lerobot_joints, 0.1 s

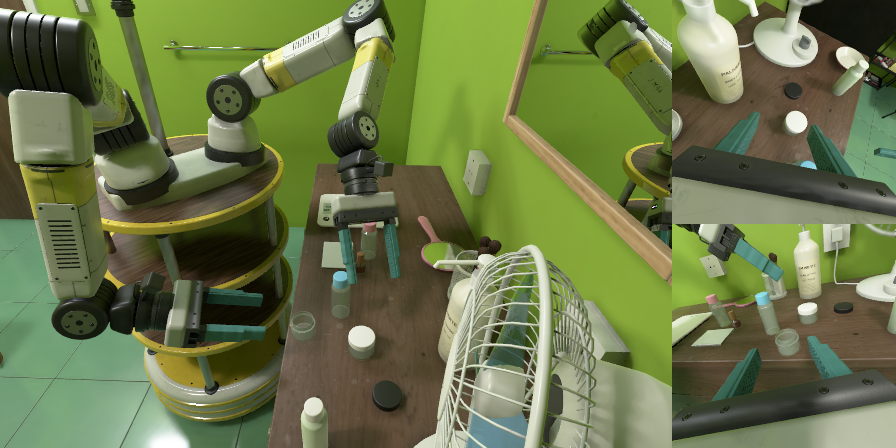R joints 11 54 -22 117 95 81 8, 588 -136 63, 48 82 -31, 87 -50 0, 68. L joints 42 55 63 114 -109 29 -120, 703 45 128, 58 -35 -74, -47 -88 5, 70. Camera 1012 -342 573, -60 57 -56, 68 73 1
{"right_j1.pos": 11.1, "right_j2.pos": 53.8, "right_j3.pos": -22.3, "right_j4.pos": 117.4, "right_j5.pos": 95.0, "right_j6.pos": 80.6, "right_j7.pos": 7.8, "right_grip.pos": 62, "left_j1.pos": 42.4, "left_j2.pos": 55.4, "left_j3.pos": 63.2, "left_j4.pos": 114.1, "left_j5.pos": -108.5, "left_j6.pos": 28.9, "left_j7.pos": -120.0, "left_grip.pos": 64}

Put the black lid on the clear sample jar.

{"right_j1.pos": 12.0, "right_j2.pos": 56.6, "right_j3.pos": -21.0, "right_j4.pos": 115.5, "right_j5.pos": 95.9, "right_j6.pos": 81.4, "right_j7.pos": 6.8, "right_grip.pos": 62, "left_j1.pos": 31.6, "left_j2.pos": 58.6, "left_j3.pos": 59.6, "left_j4.pos": 105.9, "left_j5.pos": -106.1, "left_j6.pos": 36.6, "left_j7.pos": -116.0, "left_grip.pos": 64}
